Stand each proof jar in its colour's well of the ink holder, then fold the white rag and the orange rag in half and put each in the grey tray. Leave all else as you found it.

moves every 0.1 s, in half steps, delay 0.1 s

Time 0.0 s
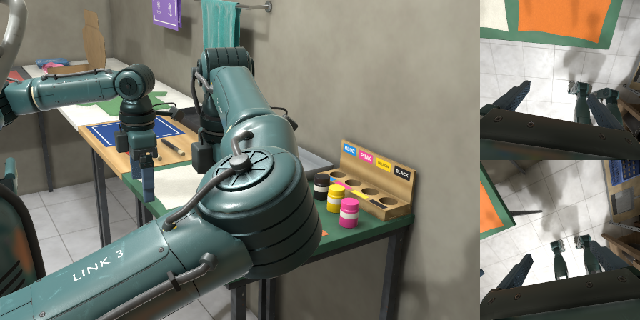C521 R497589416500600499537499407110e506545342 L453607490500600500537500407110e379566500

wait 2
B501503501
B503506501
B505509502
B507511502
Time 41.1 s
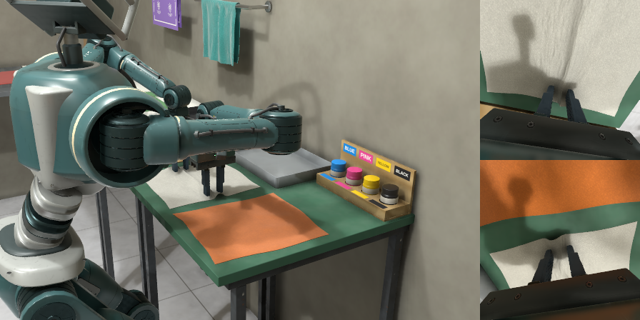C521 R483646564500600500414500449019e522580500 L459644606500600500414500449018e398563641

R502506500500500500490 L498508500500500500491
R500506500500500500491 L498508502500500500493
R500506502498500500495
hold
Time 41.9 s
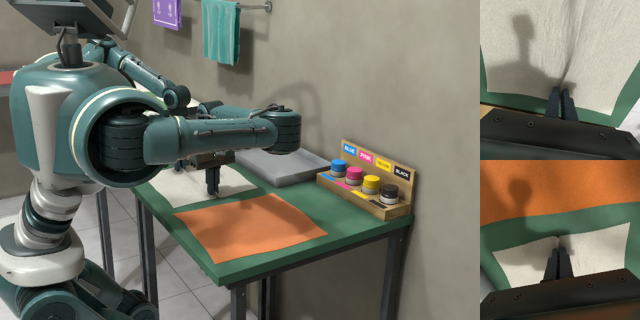C521 R483645564500600500414500449002e522580500 L458644606500600500414500449006e397563641

R502456500 L502458502500500500495e490476497
R500434500 L500434500
R500414500 L500416500
R500406500 L502408502
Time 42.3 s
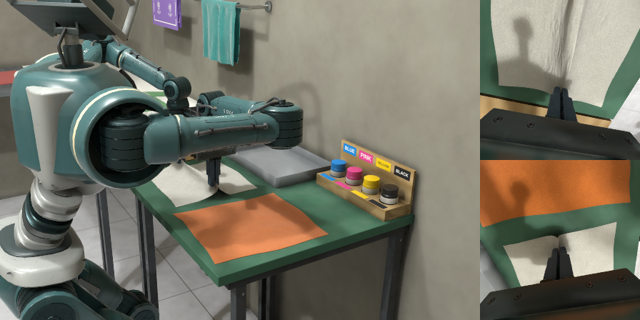C521 R484632564500600500414500449002e523574499 L459631606500600500414500449002e394558640

R504404503 L507406505
R513408508502500498500 L515408508502500498500e495466491
R530418518503500494500 L530418518503500494500e503466490
R547430526505500491500 L547430528505502493500e515470490
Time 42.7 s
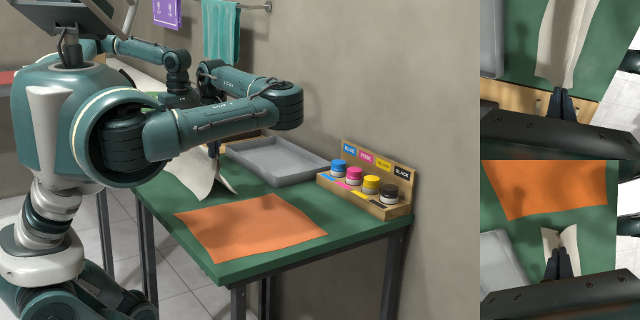C521 R485615565501600501414501449002e522563499 L461614607501600501414502449002e392552639

R566446537506500489500 L568448539508502489500e527478491
R579462545508500485500 L581464545508500485500e535484493
R588476550511502481500 L590476550511500481500e539488493
R592488550513502479500 L592488550513500479500e541494493
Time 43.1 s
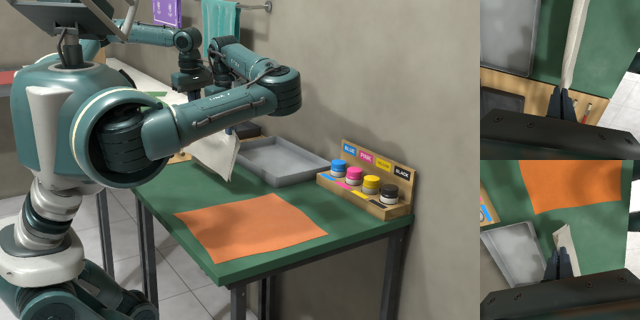C521 R500604574510599506415512449002e520558500 L475603616510599506414512449002e399548637

R596496551513500479500 L594498551513500477500e541500493
R596500551513500477500 L594502551513500477500e541504493
R596502553513500477500 L596504553513500477500e541506493
R596502553513500477500 L596504551513500476500e545508492
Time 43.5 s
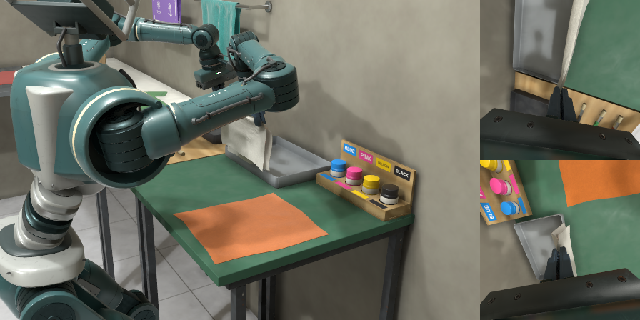C521 R519603585525596515417529452002e519558503 L494602627524596515417528452002e409548636

R598504553513500477500 L596506553513500476500e543512492
R596506551513500476500 L596506553513500476500e550514488
R591508548513500477500 L590508550513500477500
R587512546513500479500 L585512545511500479500
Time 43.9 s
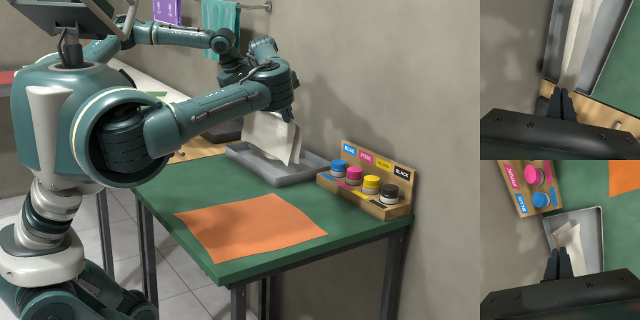C521 R542604597541588524424548455002e516560508 L517603639541588524424548456002e419551633

R573522540511500481500 L571522540511500481500
R560530534510500483500 L558532534510500483500
R537538523508500487500 L536540521508500487500
R517542510505500491500 L515542508505500491500e508516501
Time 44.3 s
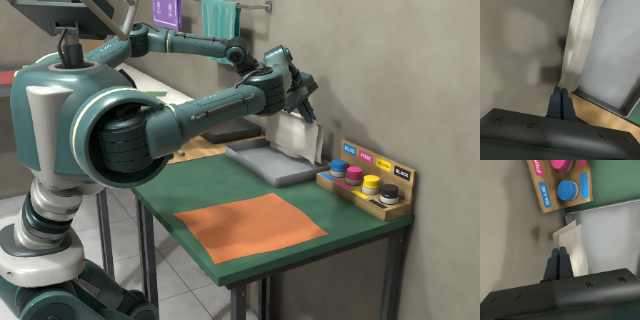C521 R554608604550582529430558459002e514565513 L528607646550582529430558459002e426556632

R494542497503500494500 L494542497503500494500e493506505
R479540487503500496500 L479540487503500496500e483506510
R466540481503500496500 L466538481
R460540479 L459538476500500498500
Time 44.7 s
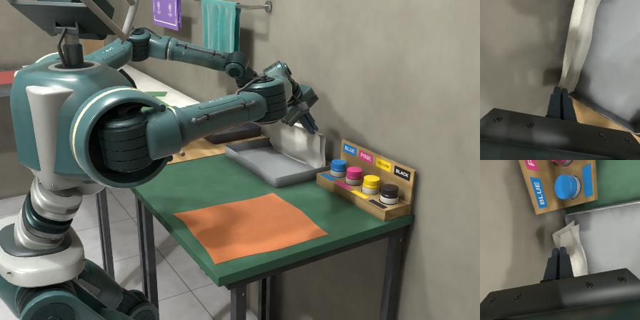C521 R551618602553579531432562460002e517569510 L526617644553579532432562461002e423558634

R457540476500500498500 L457542474501500496500
R457544474502500498500 L457546474
R457548476503500496500 L457546476503500496500
R459550476 L457546476
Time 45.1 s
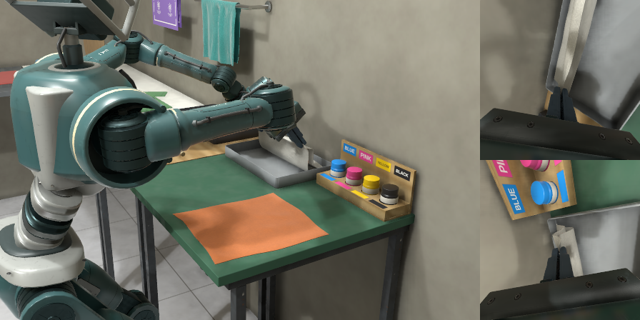C521 R543626598554577533433563461002e520571505 L518625639555577532433563461002e416561637

R457548476501502496500 L457548474501500496500
R459546476503502496500 L459548474501500496500e479518509
R462544479503500496500 L462540479503500496500
R470538482 L468534482503500496500
